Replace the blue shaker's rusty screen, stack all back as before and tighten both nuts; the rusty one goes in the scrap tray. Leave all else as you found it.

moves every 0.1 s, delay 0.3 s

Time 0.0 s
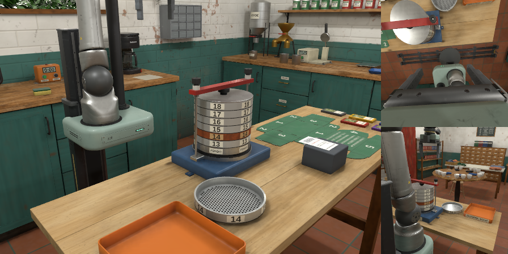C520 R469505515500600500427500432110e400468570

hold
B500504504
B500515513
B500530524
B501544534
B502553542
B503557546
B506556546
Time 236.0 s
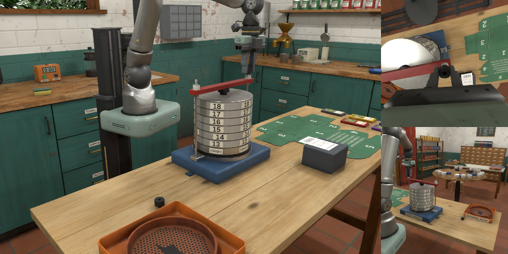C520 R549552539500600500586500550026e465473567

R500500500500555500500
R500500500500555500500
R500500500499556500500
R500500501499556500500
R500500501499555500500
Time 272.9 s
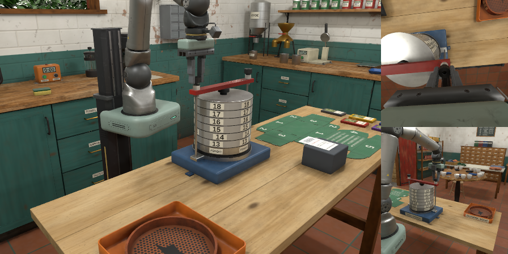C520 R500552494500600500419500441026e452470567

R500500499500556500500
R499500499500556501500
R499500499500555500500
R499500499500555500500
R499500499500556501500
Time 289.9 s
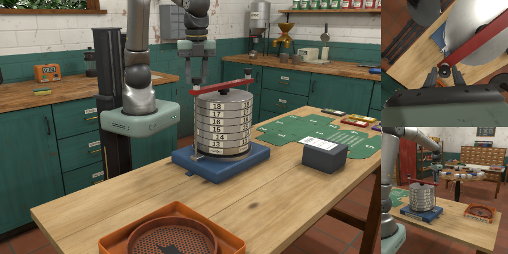C520 R500553494500600500599500516026e450470566

hold
R500500500500524500500
R500500500500548500500
R500500500500556500500
R500500500500556500500
R500500500500556500500
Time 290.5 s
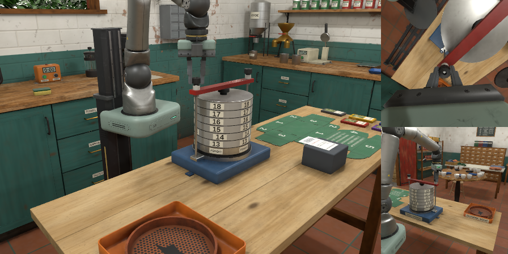C520 R500553494500600500600500492026e450470566

R500500500500556500500
R500500500500557500500
R500500500500557500500
R500500500500556500500
R500500500500556500500
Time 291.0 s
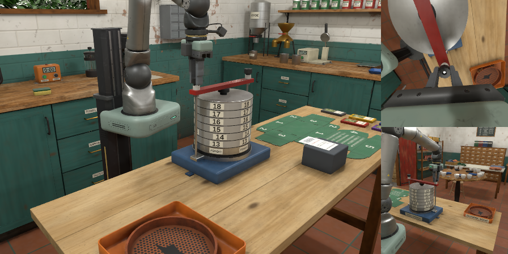C520 R500553494500600500541500409026e451470566

R500500499500557500500
R500500499500557500500
R500500499500556500500
R500500499500556500500e499500499
R500500499500557500500
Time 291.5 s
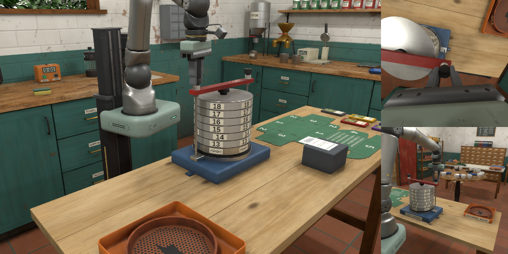C520 R500553494500600500439500421026e452470567

R500500499500557500500
R500500499500556500500
R500500499500556501500
R499500499500556501500
R499500499500556501500
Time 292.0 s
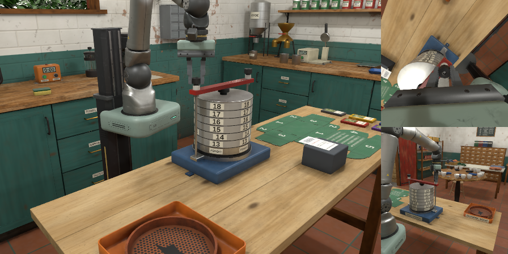C520 R500553494500600500401500516026e453470567

R499500499500551500500
R499500499500545500500
R499500499500537500500
R499500499500528500500
R500500500500517500500
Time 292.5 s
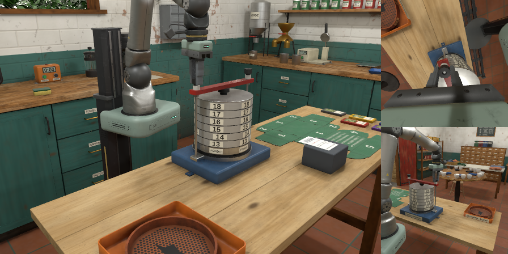C520 R500553494500600500459500591026e454470568

hold
R501500500500503500500
hold
R501500500500502500519
hold
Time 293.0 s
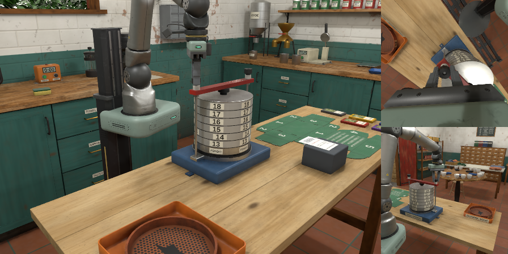C520 R500553494500600500490500600027e454470568

hold
hold
hold
R500495500
R499488500500500500540
R499476500500500500540
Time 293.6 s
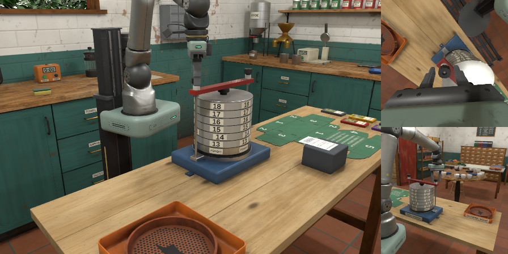C520 R500553494500600500492500600046e454470568

R500466500500500500540
R499456502500500500511
R496451505
R493455509
R492464511
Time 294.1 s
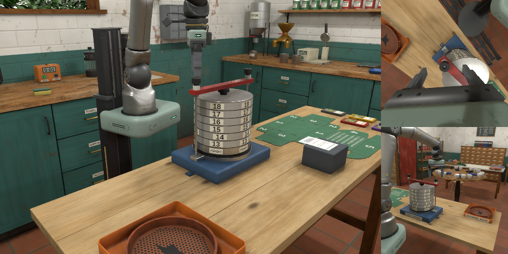C520 R500543494500600500492500600088e453470570

R493477510
R495488508
R498496504
R499499502
hold
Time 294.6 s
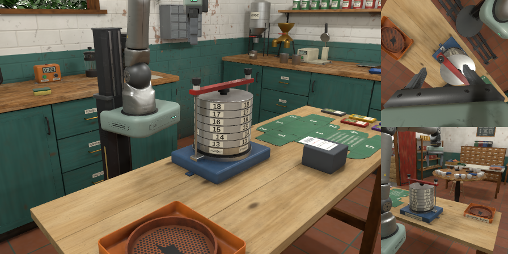C520 R497521499500600500492500600090e449468575

hold
hold
hold
hold
hold
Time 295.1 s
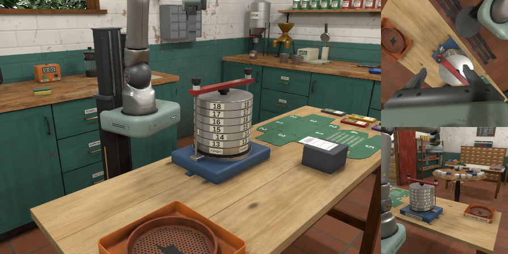C520 R496520500500600500492500600090e448468576

hold
hold
hold
hold
hold
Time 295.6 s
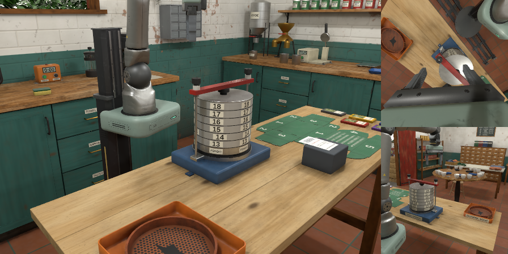C520 R496520500500600500492500600090e448468576

done
